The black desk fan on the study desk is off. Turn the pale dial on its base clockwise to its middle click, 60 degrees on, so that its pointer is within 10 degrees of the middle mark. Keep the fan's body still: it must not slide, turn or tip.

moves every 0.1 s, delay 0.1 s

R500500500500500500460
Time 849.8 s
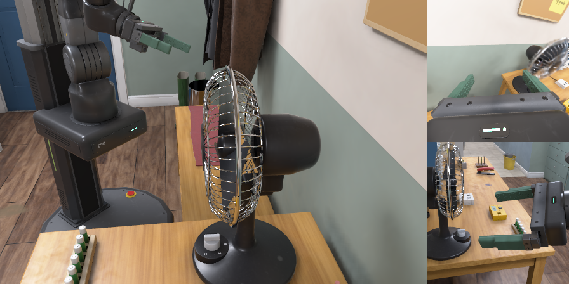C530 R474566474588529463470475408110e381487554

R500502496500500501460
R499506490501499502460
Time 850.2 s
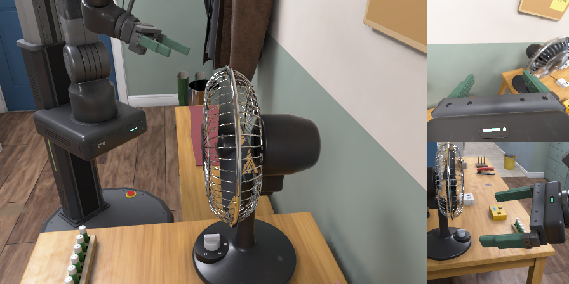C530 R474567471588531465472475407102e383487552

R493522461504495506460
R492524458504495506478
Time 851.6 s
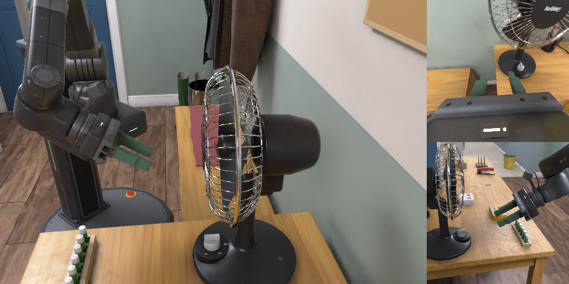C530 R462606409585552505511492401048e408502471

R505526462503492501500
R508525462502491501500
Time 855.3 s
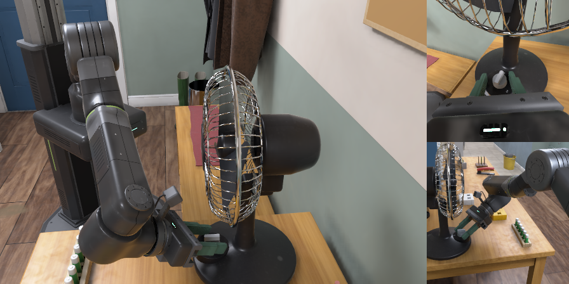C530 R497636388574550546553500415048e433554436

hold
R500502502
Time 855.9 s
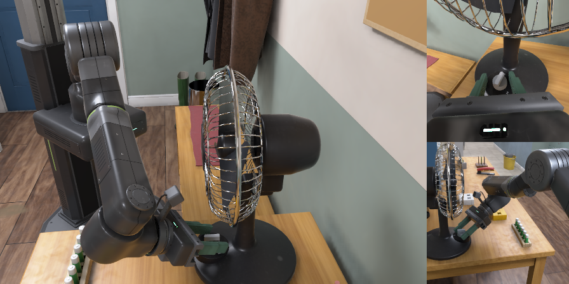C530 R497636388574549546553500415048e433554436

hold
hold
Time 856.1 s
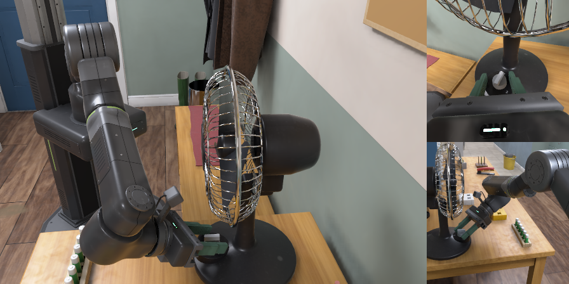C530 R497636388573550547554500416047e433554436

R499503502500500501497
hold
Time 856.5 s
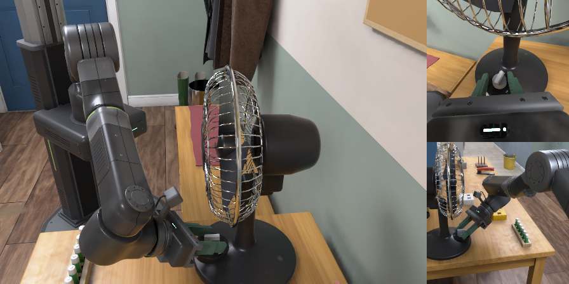C530 R497636388573550547554500416039e433555436

R500503502500500501497
hold
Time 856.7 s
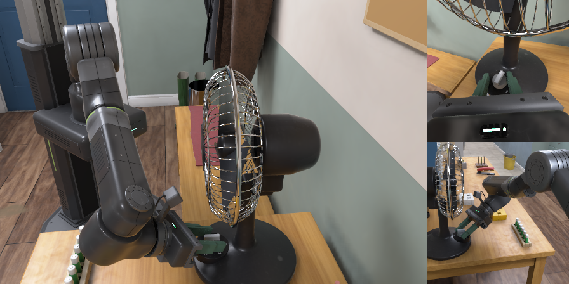C530 R497636388573550547554500416036e433555436

R499503502500500501497
hold
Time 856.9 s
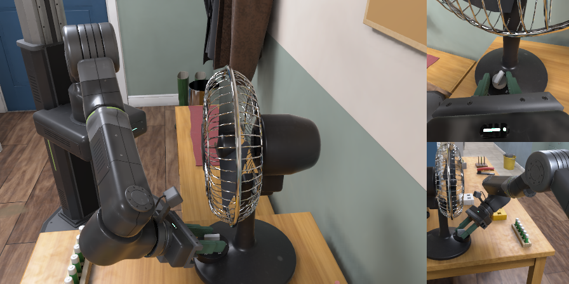C530 R497636387573550547554500416034e433555436

R499503503500500501497
hold
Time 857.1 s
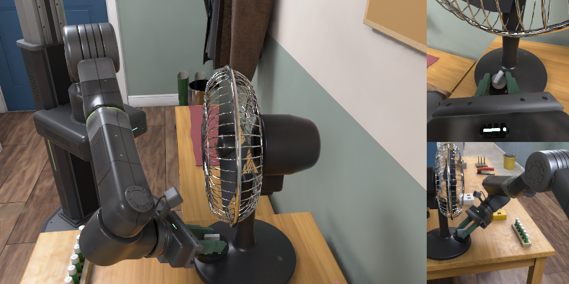C530 R497636387573550546554500416032e433555436

R499503504500500501497
hold
R499503504500500500497
hold
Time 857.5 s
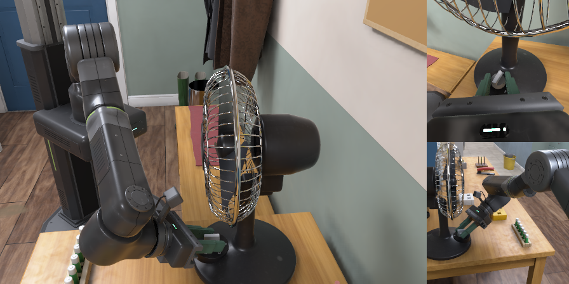C530 R497636387573550546553500415031e433554436

R499503504500501501500
R499503504500504501500
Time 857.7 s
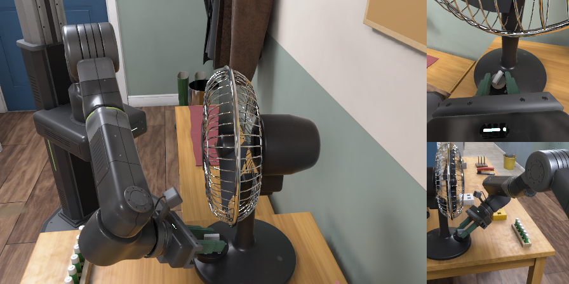C530 R497636387574549546553500415031e433554436

R499503503500508501500
R499503503500511501500
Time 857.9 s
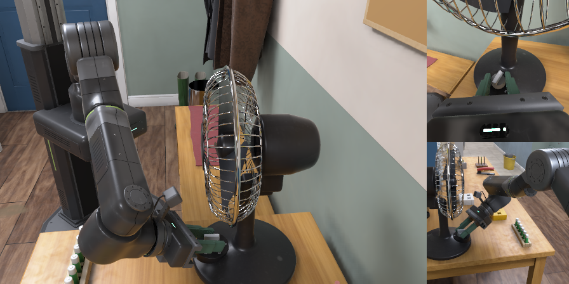C530 R497636387575549544551500414031e433553437

R500503503500513501500
R500503503500515501500
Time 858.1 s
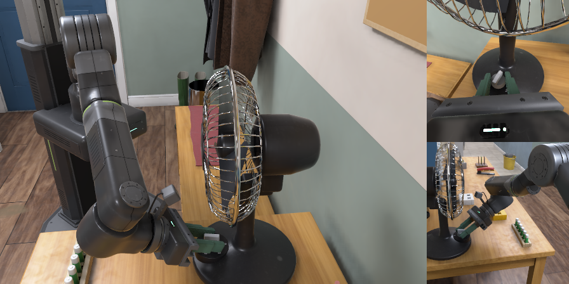C530 R497636387579550537543499410031e432550438

R500503503500517501500
R499503503501517501500
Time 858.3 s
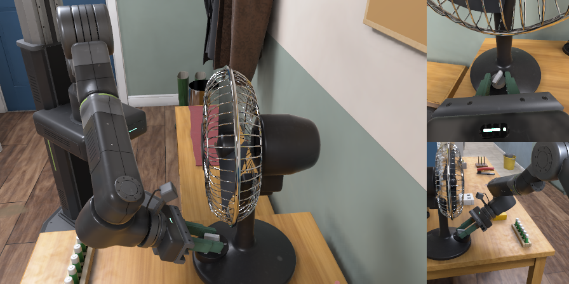C530 R497636386582550528532499405031e431545439

R499503503501516500500
R499503503501516501500
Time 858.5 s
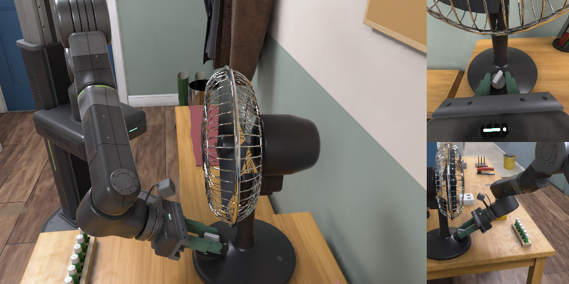C530 R497636386585550516519499402031e430540442

R499503503501516501500
R500503503501516501500
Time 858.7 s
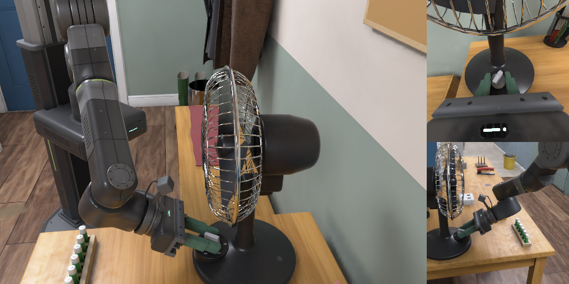C530 R497636386587549505507499400031e429537444

R500503504501516501500
R500503504501516501500
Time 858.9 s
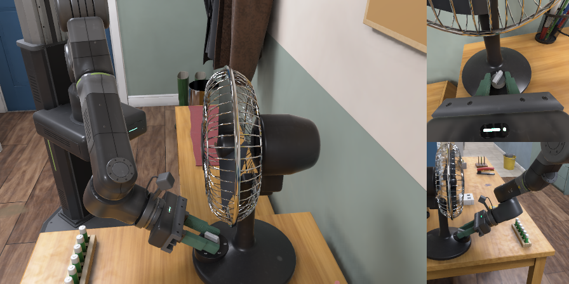C530 R497636385587549494494499400031e429534446

R500503504502516501500
R499503504502516501500
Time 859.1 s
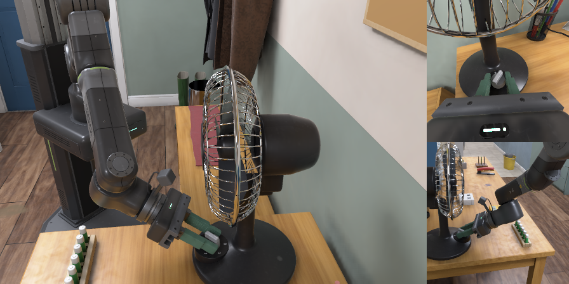C530 R497636385585549483481499402031e429531448

R499503504501514500500
R499503504501512500500
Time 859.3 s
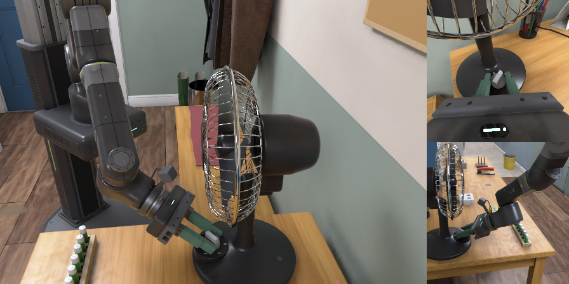C530 R497636385582549472469499405031e429528450

R500503505502509501500
R500503505502505501500
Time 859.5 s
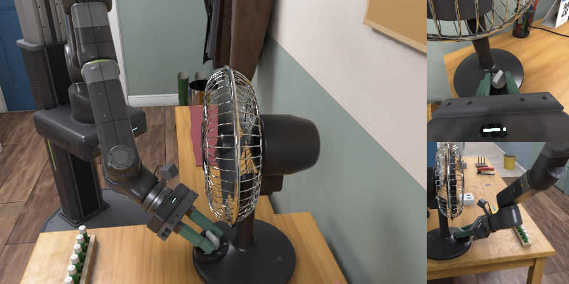C530 R497636384580549464459499409031e430527451

hold
hold
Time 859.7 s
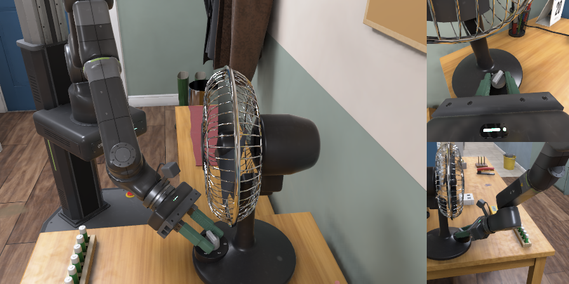C530 R497636384578549460455499411031e430526452

hold
R500503505502500500517
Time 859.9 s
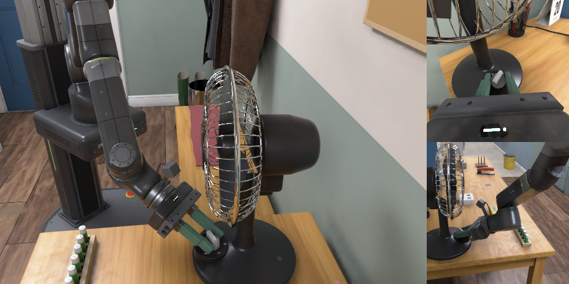C530 R497636384577549460455499411031e430526452

hold
hold
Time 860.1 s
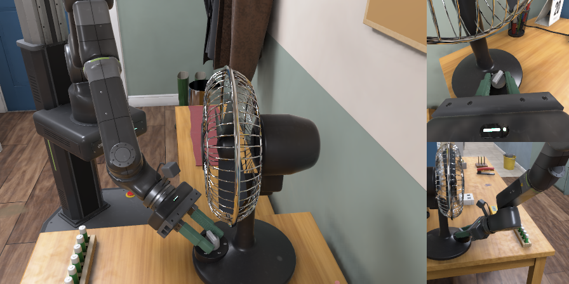C530 R497636384577549460454499411031e430526452

R500503506501499501500
hold
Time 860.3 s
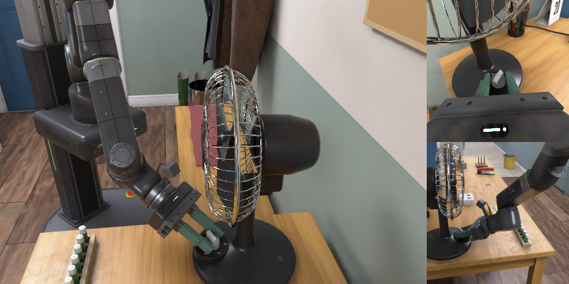C530 R497636385577549460454500411044e430526452

hold
hold
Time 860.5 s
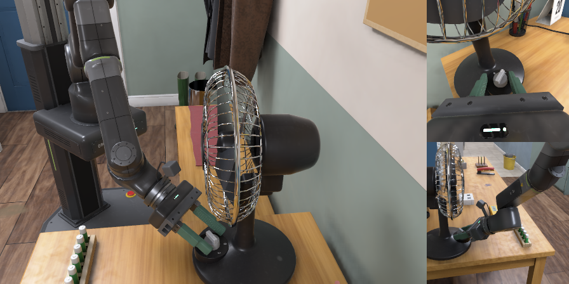C530 R497636386578549461455500411048e430526452

R496500503
R491497506
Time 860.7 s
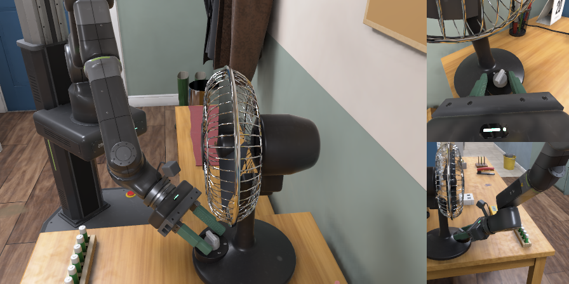C530 R497636386578549461455500411048e430526452

R483489510
R475481514500500500540
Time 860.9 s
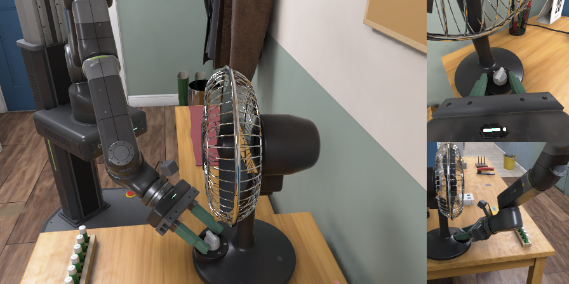C530 R495636386577550461455500411048e429525453

R467474517500500500540
R464470520500500500540
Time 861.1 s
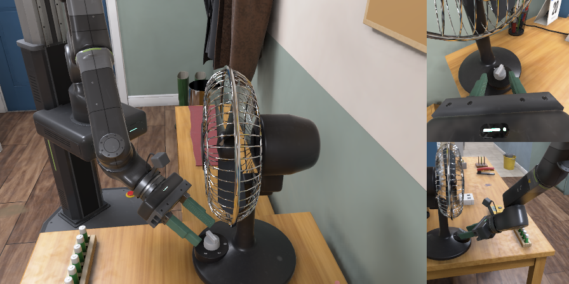C530 R490632389577550461455500411048e426520455

R466469519500500500540
R471472517500499500540
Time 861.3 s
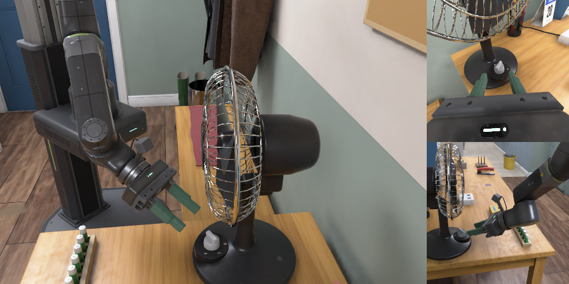C530 R482626393577550461455500411048e420514460

R479479512500499500540
R487486507500500500522
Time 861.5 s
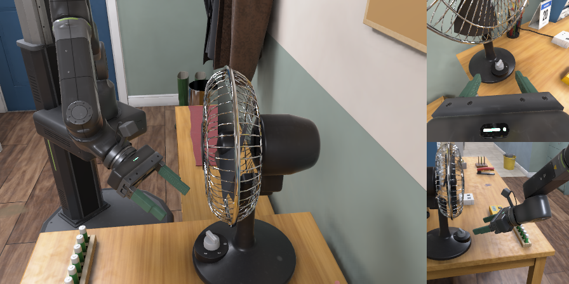C530 R475620397577550461455500411088e416508465

R495493504
hold
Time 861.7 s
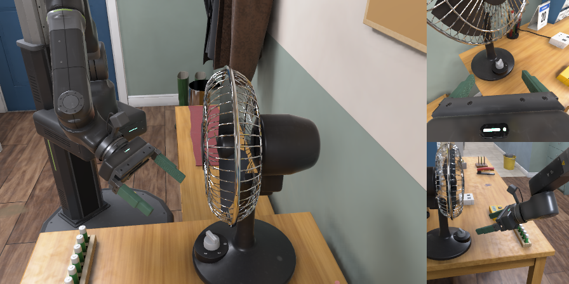C530 R472617398577550461455500411110e414506467

hold
hold
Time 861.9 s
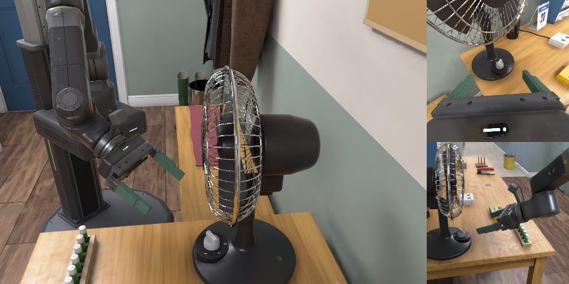C530 R472616398577550461455500411110e413505468

hold
hold
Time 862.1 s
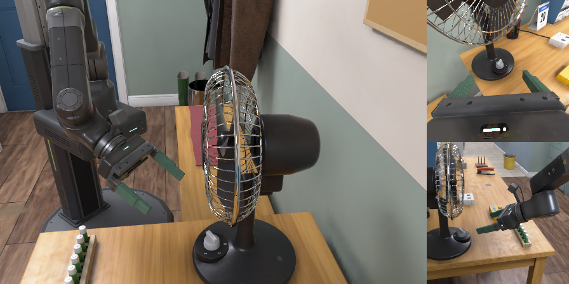C530 R472616398577550461455500411110e413505468

hold
hold
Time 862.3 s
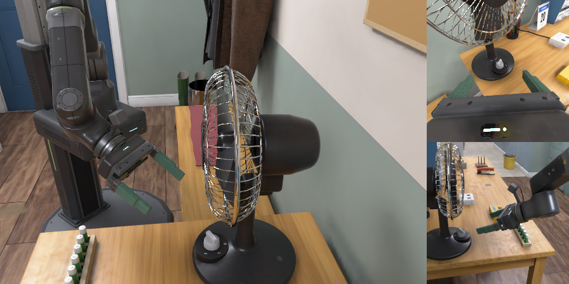C530 R472616398577550461455500411110e413505468

hold
hold
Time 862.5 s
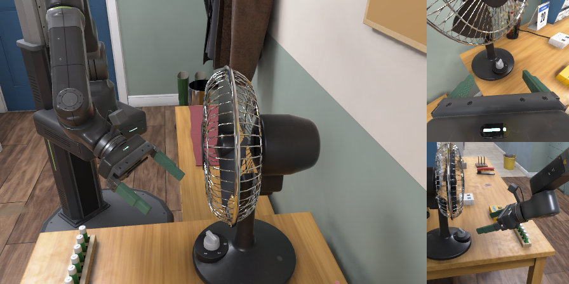C530 R472616398577550461455500411110e413505468

hold
hold
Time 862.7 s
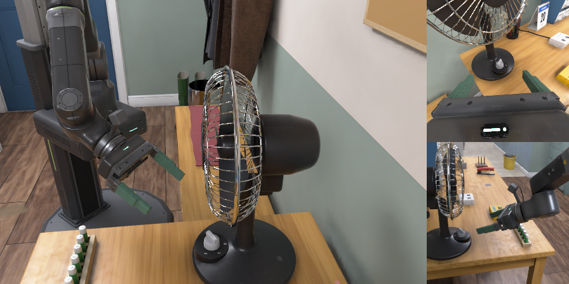C530 R472616398577550461455500411110e413505468

hold
hold
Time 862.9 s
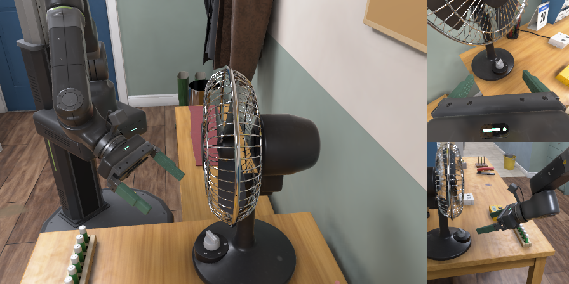C530 R472616398577550461455500411110e413505468

hold
hold
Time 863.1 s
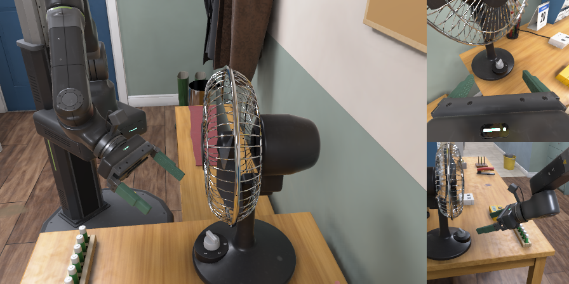C530 R472616398577550461455500411110e413505468

hold
hold
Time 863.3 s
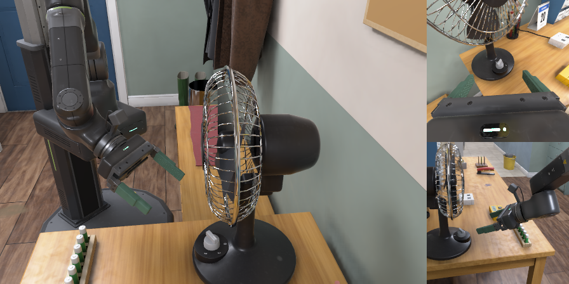C530 R472616398577550461455500411110e413505468

hold
hold
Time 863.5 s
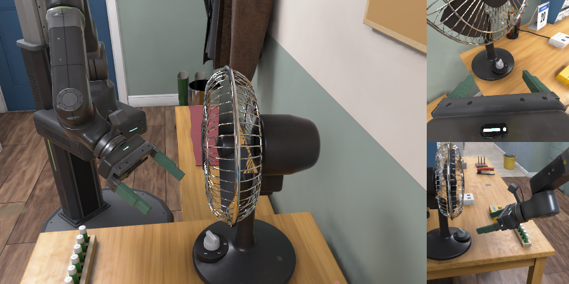C530 R472616398577550461455500411110e413505468

hold
hold
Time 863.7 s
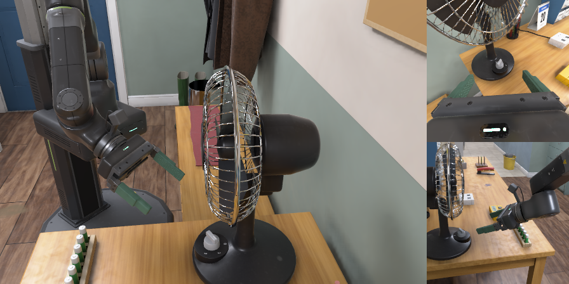C530 R472616398577550461455500411110e413505468

hold
hold
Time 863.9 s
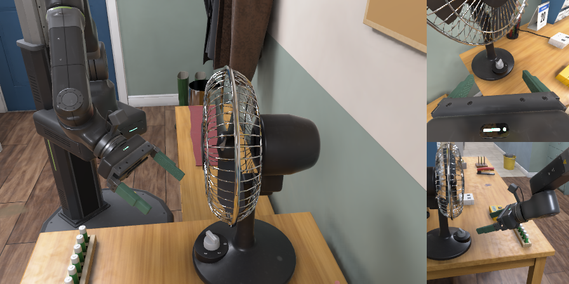C530 R472616398577550461455500411110e413505468

hold
hold
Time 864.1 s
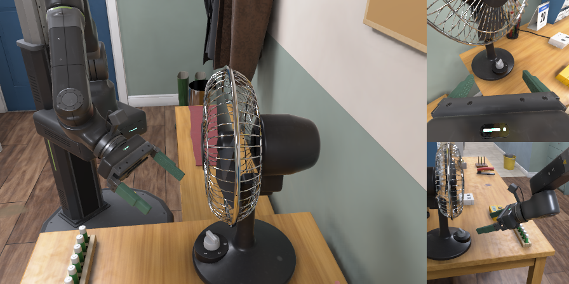C530 R472616398577550461455500411110e413505468

hold
hold
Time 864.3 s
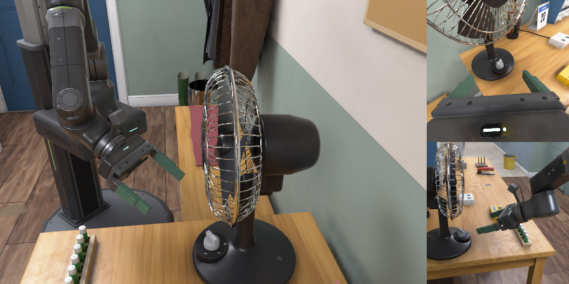C530 R472616398577550461455500411110e413505468

hold
hold
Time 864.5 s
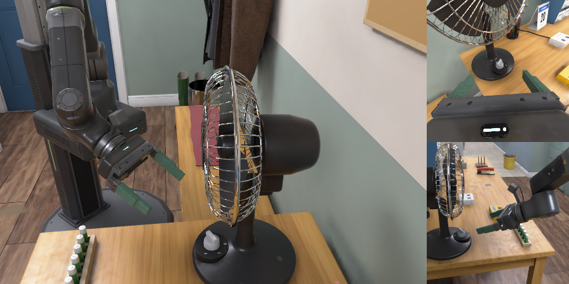C530 R472616398577550461455500411110e413505468

hold
hold
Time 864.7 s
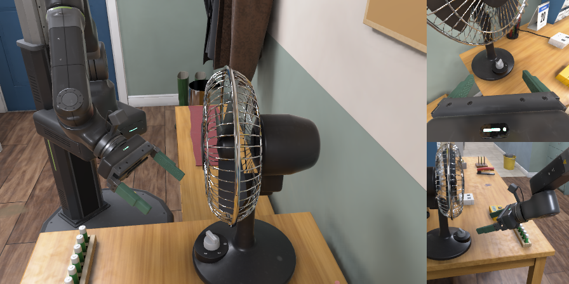C530 R472616398577550461455500411110e413505468

hold
hold
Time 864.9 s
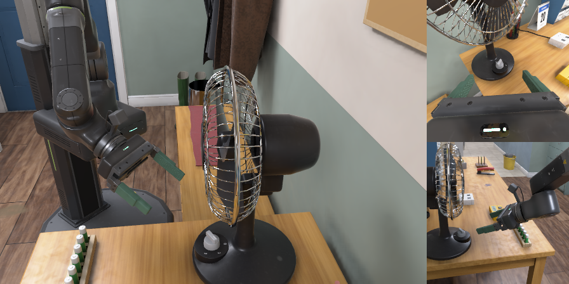C530 R472616398577550461455500411110e413505468

hold
hold
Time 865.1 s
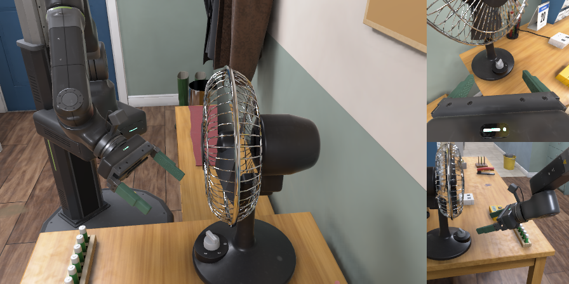C530 R472616398577550461455500411110e413505468

hold
hold
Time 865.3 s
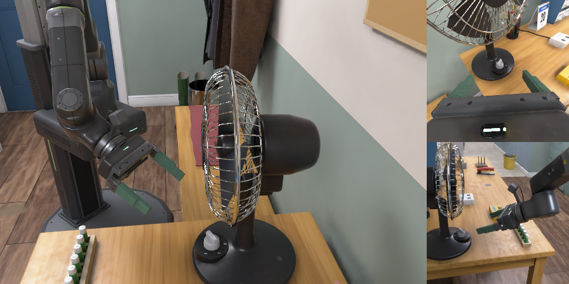C530 R472616398577550461455500411110e413505468

hold
hold
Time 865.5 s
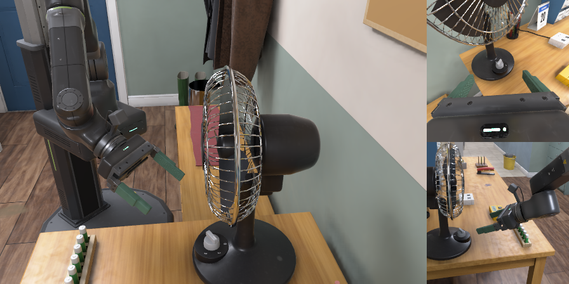C530 R472616398577550461455500411110e413505468

done
